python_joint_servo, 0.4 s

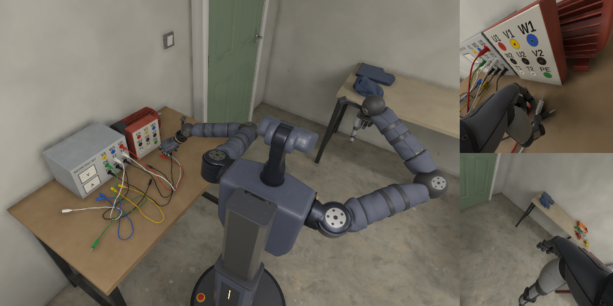R joints 119 47 -78 106 -94 97 -122, 506 -186 397, 0 0 -100, 100 0 0, 96, tips 15 -12 123, 21 106 124, 4 106 125, -13 107 122, -28 104 102. L joints 81 -1 105 107 -81 -40 27, 290 647 25, 16 13 -98, 64 -77 0, 6, tips 18 -32 107, 18 -62 108, 7 -43 74, -10 -40 66, -21 -39 60. Torso joints 657. Base. Camera -583 -149 1107, 66 32 -68, 49 -87 7
right.servo_j([2.069, 0.816, -1.366, 1.845, -1.641, 1.691, -2.127])
right.gripper.move(0.096)
right.move_thumb(0.015, -0.012, 0.123)
right.move_index(0.021, 0.106, 0.124)
right.move_middle(0.004, 0.106, 0.125)
right.move_ring(-0.013, 0.107, 0.122)
right.move_little(-0.028, 0.104, 0.102)
left.servo_j([1.413, -0.014, 1.837, 1.876, -1.418, -0.697, 0.469])
left.gripper.move(0.006)
left.move_thumb(0.018, -0.032, 0.107)
left.move_index(0.018, -0.062, 0.108)
left.move_middle(0.007, -0.043, 0.074)
left.move_ring(-0.010, -0.040, 0.066)
left.move_little(-0.021, -0.039, 0.060)
torso.move(0.657)
base.move(0.000, 0.000, 0.000)

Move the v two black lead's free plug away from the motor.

left.servo_j([1.357, 0.006, 1.817, 1.942, -1.014, -0.790, -0.096])
left.move_thumb(0.018, -0.031, 0.107)
left.move_middle(0.007, -0.043, 0.075)
left.move_ring(-0.010, -0.040, 0.065)
left.move_little(-0.021, -0.039, 0.059)
